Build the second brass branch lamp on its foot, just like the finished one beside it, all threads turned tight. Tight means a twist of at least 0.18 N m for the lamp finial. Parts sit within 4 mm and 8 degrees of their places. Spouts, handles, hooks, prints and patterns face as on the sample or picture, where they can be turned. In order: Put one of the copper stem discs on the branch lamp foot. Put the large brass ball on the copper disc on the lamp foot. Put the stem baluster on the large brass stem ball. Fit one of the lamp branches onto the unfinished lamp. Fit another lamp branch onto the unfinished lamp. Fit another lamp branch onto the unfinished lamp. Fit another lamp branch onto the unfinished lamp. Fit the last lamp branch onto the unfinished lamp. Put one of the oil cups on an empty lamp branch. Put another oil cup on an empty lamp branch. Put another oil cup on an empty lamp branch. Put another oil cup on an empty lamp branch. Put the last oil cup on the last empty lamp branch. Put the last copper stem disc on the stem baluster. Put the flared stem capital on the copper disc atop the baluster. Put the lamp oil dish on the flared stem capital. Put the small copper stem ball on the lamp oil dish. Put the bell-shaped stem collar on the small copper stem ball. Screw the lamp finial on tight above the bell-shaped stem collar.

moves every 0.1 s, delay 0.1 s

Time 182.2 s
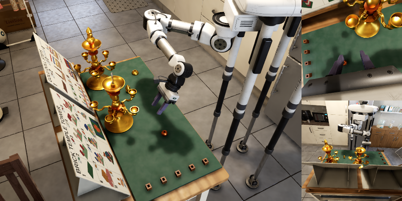C544 R504725468449583479462500593050e499662563

R516539476500501500500
R512530481500501500500
R507520486
R503509493
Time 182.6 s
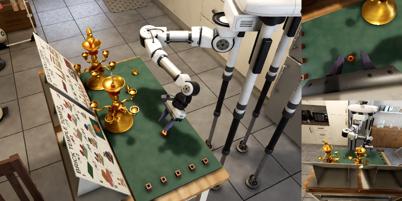C544 R512742457449583480464500593050e495675544

R501503498
hold
hold
R500505501
R500511501
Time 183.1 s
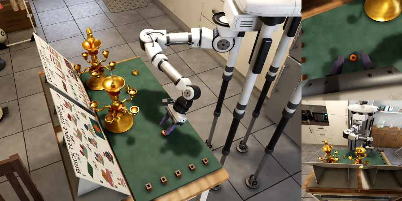C544 R512744456449583480464500593050e495676543

R500517500
R500518500e500507498
R500515500e500505498
R500511500500500500460e500505499
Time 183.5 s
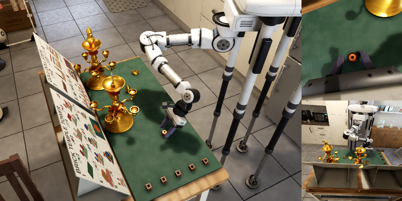C544 R512751456449583480464500593050e496679542

R500507500500500500460e500503499
R500503500500500500460
hold
R500500500500500500463
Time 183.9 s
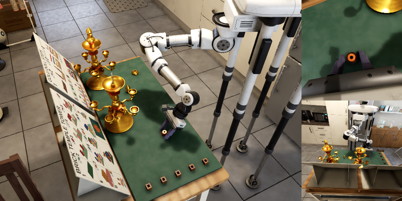C544 R512753456449583480464500593031e496680542

hold
hold
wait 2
R499490500
R498478501
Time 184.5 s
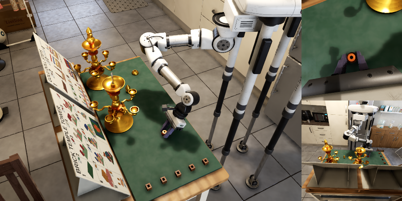C544 R512752456449583480464500593030e496679542

R493465503
R487456505
R479452508
R474452510
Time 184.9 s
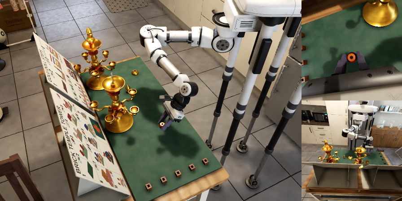C544 R506735458449583480464500593030e496669550

R472452510
R472453510e509471525
R473453510
R472453510
